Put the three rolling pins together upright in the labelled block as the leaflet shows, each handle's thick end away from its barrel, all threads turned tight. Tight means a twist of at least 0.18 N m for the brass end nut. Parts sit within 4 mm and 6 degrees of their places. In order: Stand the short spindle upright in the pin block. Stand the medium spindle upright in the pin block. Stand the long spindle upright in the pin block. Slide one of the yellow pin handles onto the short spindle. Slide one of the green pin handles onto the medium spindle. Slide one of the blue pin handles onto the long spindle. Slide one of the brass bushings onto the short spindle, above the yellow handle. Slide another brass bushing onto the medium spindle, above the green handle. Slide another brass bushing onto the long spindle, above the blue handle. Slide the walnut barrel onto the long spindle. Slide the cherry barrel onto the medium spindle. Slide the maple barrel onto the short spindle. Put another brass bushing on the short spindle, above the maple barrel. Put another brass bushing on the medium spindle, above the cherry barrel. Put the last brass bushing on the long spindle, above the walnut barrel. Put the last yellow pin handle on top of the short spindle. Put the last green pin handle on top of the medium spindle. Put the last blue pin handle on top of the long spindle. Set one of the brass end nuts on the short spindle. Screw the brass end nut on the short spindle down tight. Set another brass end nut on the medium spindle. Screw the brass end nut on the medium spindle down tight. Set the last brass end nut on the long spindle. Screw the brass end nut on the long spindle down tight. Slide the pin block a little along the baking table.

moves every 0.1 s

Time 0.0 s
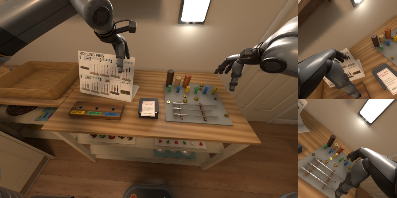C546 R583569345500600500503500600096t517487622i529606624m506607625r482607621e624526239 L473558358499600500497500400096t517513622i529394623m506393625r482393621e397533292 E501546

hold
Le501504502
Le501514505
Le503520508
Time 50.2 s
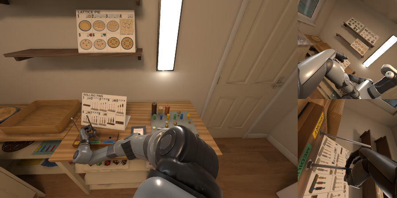C534 R401654383531523592416462538000t517539607i525555608m506545563r486543556e485609319 L440509177567525570572500431096t517513622i529394623m506393625r482393621e424587132 E438534

R500505499
R500503499
hold
hold
hold
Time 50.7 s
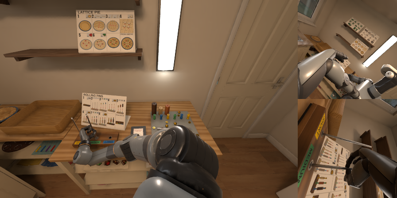C534 R400655383531523592416462538000t517539607i525555608m506545563r486543556e484609318 L440509177567525570572500431096t517513622i529394623m506393625r482393621e424587132 E438534

Rt502505498i500494496
R500501499t501502500i500498499
Rt500499500i500501500
R499501498t500499500i500501500
Rt500498500i500502500
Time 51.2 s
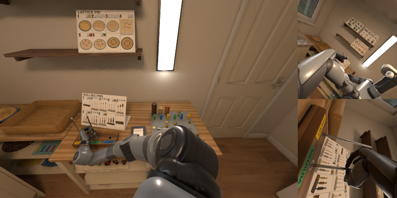C534 R400656382531523592416462538000t516538607i525557609m506545563r486543556e484609317 L440509177567525570572500431096t517513622i529394623m506393625r482393621e424587132 E438534

R499499498t500497500i500502500
R497499492t500493500i500505500m500499502r500499502
R496499485t501491500i501507500m500499506r500499505
R497496479498502503500r500499505
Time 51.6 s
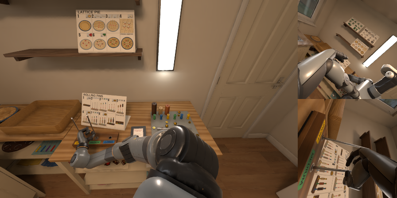C534 R399655378531524592416462538007t517530607i525563609m506544567r487542559e483609316 L440509177567525570572500430096t517513622i529394623m506393625r482393621e424587132 E438534

R502493478495505507500m500500506r500499505e504501501
R513487481493507510500m500500506r500499505
R524482486492509511500m500500505r500499504
R533479493491510512500r500499503
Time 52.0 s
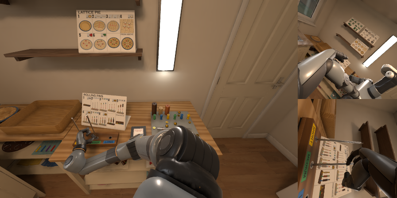C534 R406650370536539585427455552010t517528607i526565609m506544574r487541565e490611320 L440509177567524570572500430096t517513622i529394623m506393625r482393621e424587132 E438534

R538478498490510513500m500500502
R541479502491510512500m500500501
R543480505491510512500
R544483508491510512500
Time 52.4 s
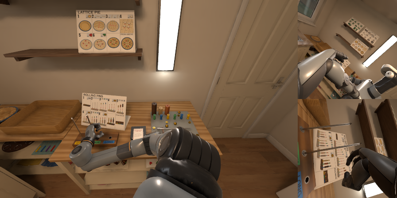C534 R424642370537559572445452568010t517528607i526565609m506544575r487540566e507614325 L440509177567524570572500430096t517513622i529394623m506393625r482393621e424587132 E438534

R546485511491510512500e540500508
R548487514491510513500e541498507
R548489516491510513500
R549492518490510512500
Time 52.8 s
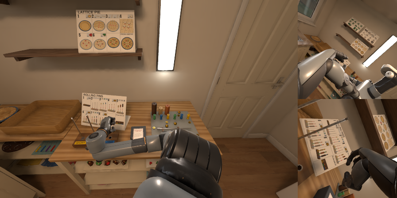C534 R445637376533575557465454581010t517528607i526565609m506544575r487540566e525613327 L440509177567525570572500430096t517513622i529394623m506393625r482393621e424587132 E438534

R549494519491510512500
R549497521491510512500
R549500522491509511500
R548503523491509511500e540492490
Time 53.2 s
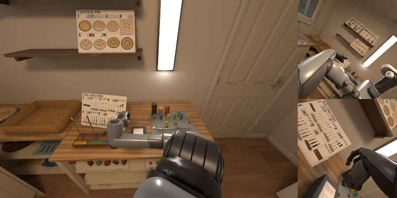C534 R466637384525588541485462591010t517528607i526565609m506544575r487540566e544612324 L440509177567525570572500430096t517513622i529394623m506393625r482393621e424587132 E438534

R548506523492509511500e537491488
R547508523492508511500e534493485
R547510523492508510500e530495482
R547513523493508510500e526495482
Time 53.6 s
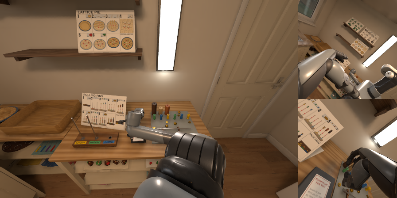C534 R487641394513595527502473596010t517528607i526565609m506544575r487540566e560608318 L440509177567525570572500430096t517513622i529394623m506393625r482393621e424587132 E438534

R545515522493507510500
R546517521493507509500
R546519520493507508500
R545520518494506508500
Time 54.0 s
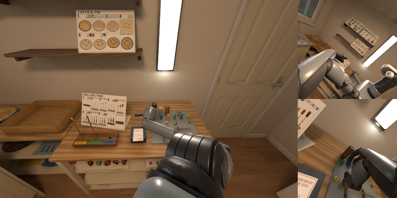C534 R507649403502599515515485598010t517528607i526565609m506544575r487540566e568607310 L440509177567525570572500430096t517513622i529394623m506393625r482393621e424587132 E438534

R545522517495506508500e513495488
R545523515495506507500
R545524513495505507500
R545525510496504506500
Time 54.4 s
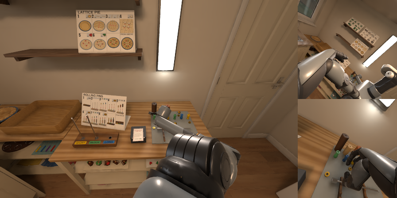C534 R526660409491599507524496597010t517528607i526565609m506544575r487540566e573605305 L440509177567525570572500431096t517513622i529394623m506393625r482393621e424587132 E438534

R546525506497504505500
R546525502498503504500
R545525499498502502500e509495491
R543523496e509494491
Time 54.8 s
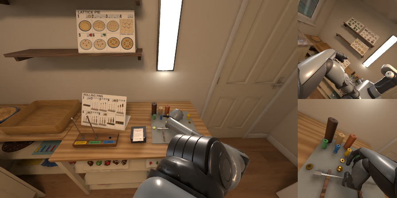C534 R546671409486599503528501596010t517528607i526565609m506544575r487540566e576604301 L440509177567525570572500431096t517513622i529394623m506393625r482393621e424587132 E438534

R539519493e508496489
R530514493e506497490
R519509494e504498493
R509504497e502499496
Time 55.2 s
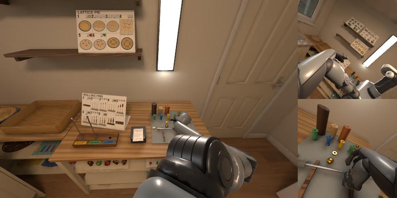C534 R558676406487599503528500596010t517528607i526565609m506544575r487540566e579602298 L440509177567525570572500430096t517513622i529394623m506393625r482393621e424587132 E438534

R503502499e501500499
hold
hold
R497507501
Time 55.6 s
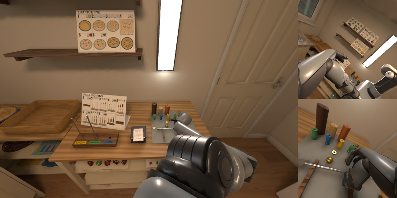C534 R558677406487599504528500596010t517528607i526565609m506544575r487540566e580602297 L440509177567525570572500430096t517513622i529394623m506393625r482393621e424587132 E438534

R495515502
R495517502
R496516501
R496514501
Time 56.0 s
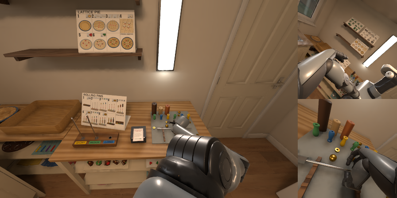C534 R556684407487599503528500596010t517528607i526565609m506544575r487540566e576606299 L440509177567525570572500431096t517513622i529394623m506393625r482393621e424587132 E438534

R497512501
R499507500
R499502500
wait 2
Rt500502500i500498500
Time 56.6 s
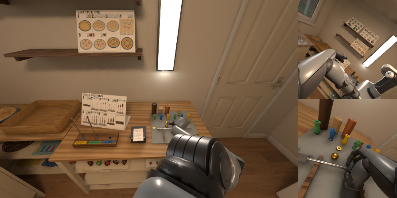C534 R555687407487599504528500596010t517528607i526565609m506544575r487540566e574608299 L440509177567525570572500431096t517513622i529394623m506393625r482393621e424587132 E438534

Rt500504500i500495500
hold
Ri500495500
Ri500495500
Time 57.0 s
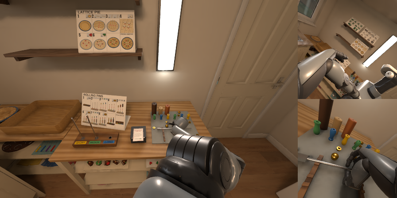C534 R555687407487599504528500596003t518532607i525559609m506544575r487540566e574608299 L440509177567525570572500431096t517513622i529394623m506393625r482393621e424587132 E438534

Rt500501500i500495500
Rt500502500i500495500
Rt500503501i500501500
Rt500504501i500501500
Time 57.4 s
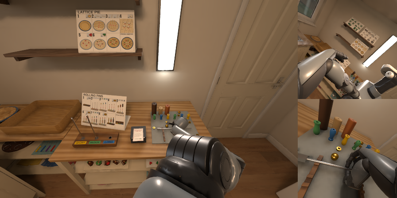C534 R555687407487599504528500596000t518534608i525557609m506544575r487540566e574607299 L440509177567525570572500431096t517513622i529394623m506393625r482393621e424587132 E438534

Rt500504500
Rt500504500
Rt500504500
Rt500501500
